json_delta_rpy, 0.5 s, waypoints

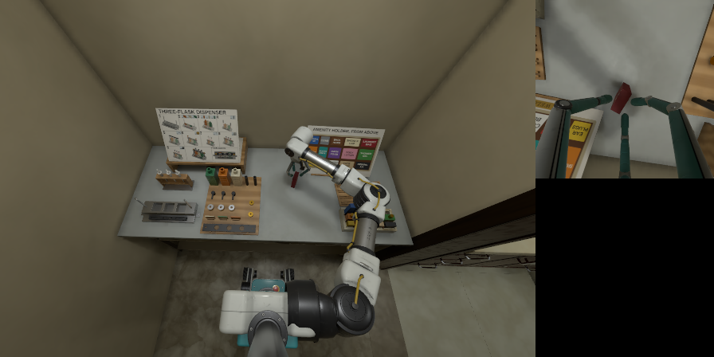R 653 -133 129, -1 -1 -100, 34 94 -1, 36, tips 0 -34 200, 17 10 199, -17 10 199. Base. Camera 55 -3 1101, 50 2 -87, 3 -100 0

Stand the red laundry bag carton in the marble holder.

{"arm": {"position": {"x": 2.4, "y": 0.9, "z": -27.3}, "rotation": {"roll": 0.3, "pitch": -0.4, "yaw": -0.6}, "thumb": {"thumb_x": 0.0, "thumb_y": -0.7, "thumb_z": 0.0}, "index": {"index_x": 0.5, "index_y": 0.1, "index_z": -0.1}, "middle": {"middle_x": -0.2, "middle_y": 0.1, "middle_z": 0.0}}, "base": {"forward": 0.0, "left": -0.1, "turn_left": 0.0}}
